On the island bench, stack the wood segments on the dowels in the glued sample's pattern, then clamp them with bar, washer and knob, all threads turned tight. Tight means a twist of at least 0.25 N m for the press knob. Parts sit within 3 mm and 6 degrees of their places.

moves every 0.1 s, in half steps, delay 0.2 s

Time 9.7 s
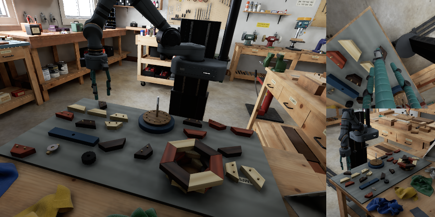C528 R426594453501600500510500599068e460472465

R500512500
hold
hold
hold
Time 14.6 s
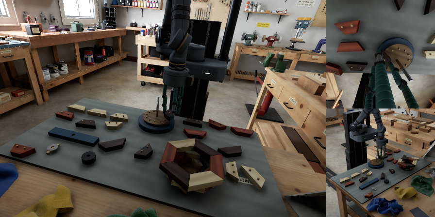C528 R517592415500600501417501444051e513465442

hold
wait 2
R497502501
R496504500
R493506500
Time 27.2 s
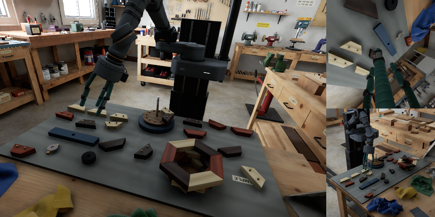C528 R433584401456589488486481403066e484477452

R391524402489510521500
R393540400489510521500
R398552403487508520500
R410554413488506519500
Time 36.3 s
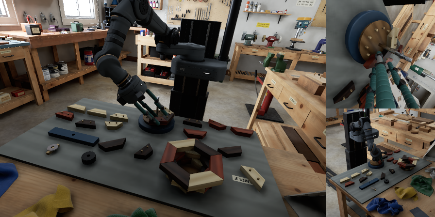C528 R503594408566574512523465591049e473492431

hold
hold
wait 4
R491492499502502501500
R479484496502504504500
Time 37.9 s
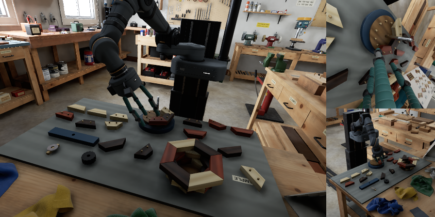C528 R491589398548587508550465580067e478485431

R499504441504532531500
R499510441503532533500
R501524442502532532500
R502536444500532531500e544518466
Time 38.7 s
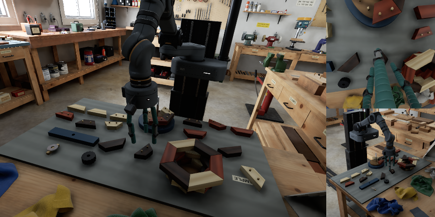C528 R491597373507600502589493544067e497485417

R499504497
hold
hold
hold
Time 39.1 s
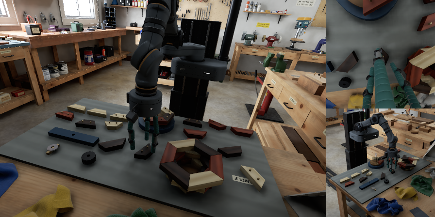C528 R491601370500600500592500538067e500487414

R500508500
R499514502
R500522500
R500528500500502500475
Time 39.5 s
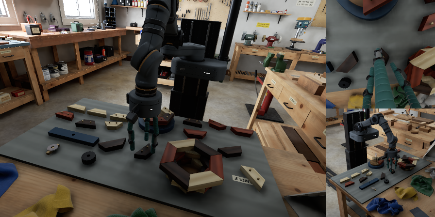C528 R491602370500600500592500538067e500488414

R498524499
R500516500
R500508500
hold
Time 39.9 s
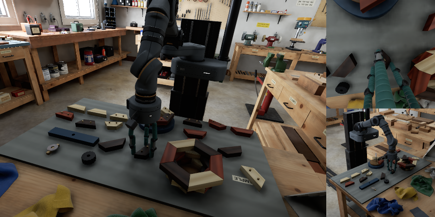C528 R491607370500600500593500537055e499491412

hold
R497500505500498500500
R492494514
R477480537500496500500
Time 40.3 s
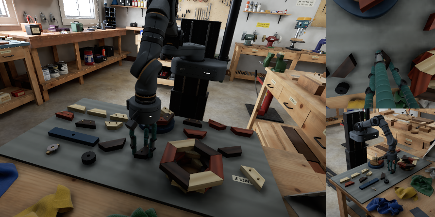C528 R491607370500600500593500538052e499492412

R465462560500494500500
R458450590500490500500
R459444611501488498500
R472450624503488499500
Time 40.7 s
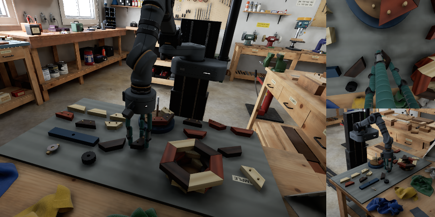C528 R485601380499600499591501541053e496486418

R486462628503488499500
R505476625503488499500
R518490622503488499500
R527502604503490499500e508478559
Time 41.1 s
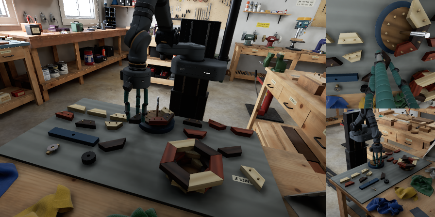C528 R480592407499600498587501549052e491471438

R528508581504492498500
R519508549
R510508522503498499500
hold
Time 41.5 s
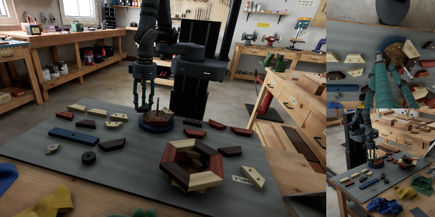C528 R485592427500600499583501556051e493464452

R502502501
hold
hold
hold
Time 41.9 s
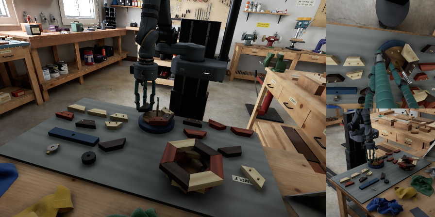C528 R485593429500600500583500556051e493464452

R504502498
R507504497
R507506497
R507508497
R504508498
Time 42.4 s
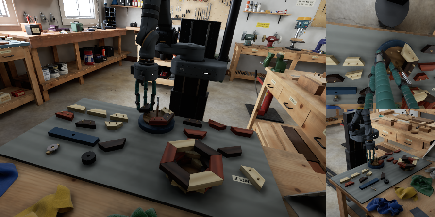C528 R486593428500600500583500556051e493465451

R503510499
R501512498
R500514500
R500520500
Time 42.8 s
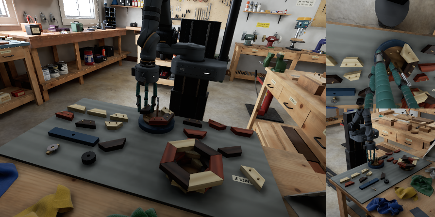C528 R487595428500600501583500556051e494466449

R500526500
R500528500
R500526500502500501500
hold
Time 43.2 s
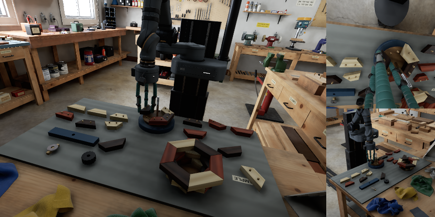C528 R487595428500600499583500556052e493466449

hold
R500518500
R500512500
R500504500
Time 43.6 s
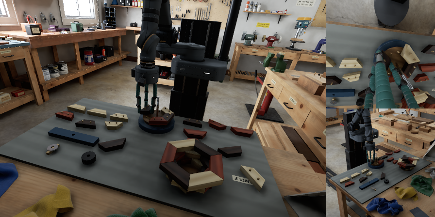C528 R487596428500600499583500556051e493467449

R500496500
R500490500
R500490500
R500494500
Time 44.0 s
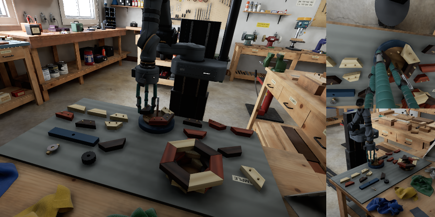C528 R487596428500600500583500556051e493466449

hold
hold
hold
hold
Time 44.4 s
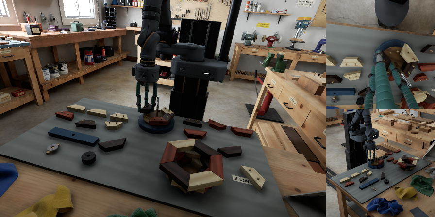C528 R487595428500600500583500556051e494465450

R498502499
R499502497
R499504497
R500508500499498502500
R500512500
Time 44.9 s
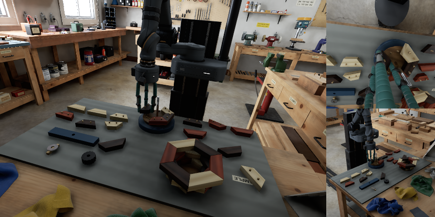C528 R487595428500600500583500556051e493466449

R500514500
R500516500
R500516500
R500512500
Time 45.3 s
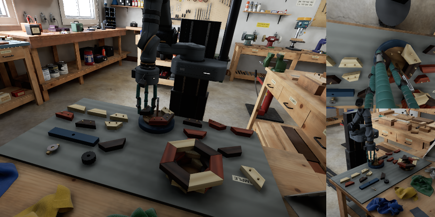C528 R487597428499600500582501557051e493467448

R500508500
hold
hold
R500504500
R500502500500502500510
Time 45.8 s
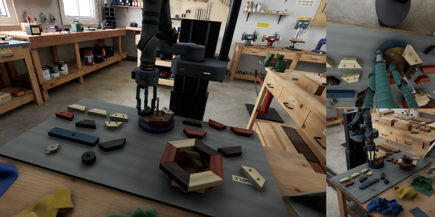C528 R487598428499600499582501557051e493468447

R500502500500500500509
hold
hold
hold
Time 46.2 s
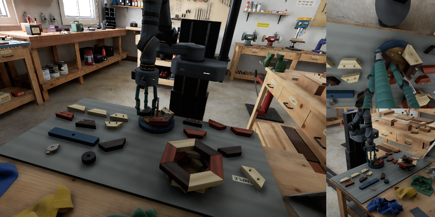C528 R487599428499600499582501557060e493468447

hold
R500492500
R498484499
R494470494500494500500
R488462485502486501500
